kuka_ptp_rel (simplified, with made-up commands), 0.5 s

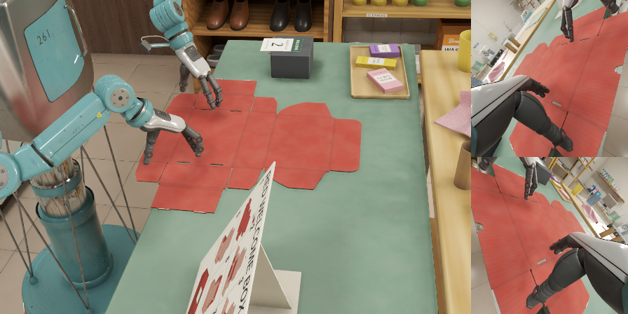R joints 23 29 -36 118 27 -79 16, 423 -129 896, -4 -3 -100, 86 51 -5, 96, tips 15 -12 123, 21 106 124, 4 107 125. L joints 68 46 -93 119 35 -58 56, 420 124 895, -5 4 -100, -87 49 6, 96, tips 15 12 123, 21 -106 124, 4 -106 125. Torso joints 364. Base. Camera 836 -1095 1690, -21 76 -62, 98 20 -7

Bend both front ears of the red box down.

R: PTP_REL {A1 -17.48, A2 4.36, A3 5.28, A4 -0.55, A5 -7.00, A6 34.09, A7 -4.89}
L: PTP_REL {A1 -21.89, A2 6.37, A3 8.24, A4 -0.01, A5 -39.35, A6 16.91, A7 14.58}
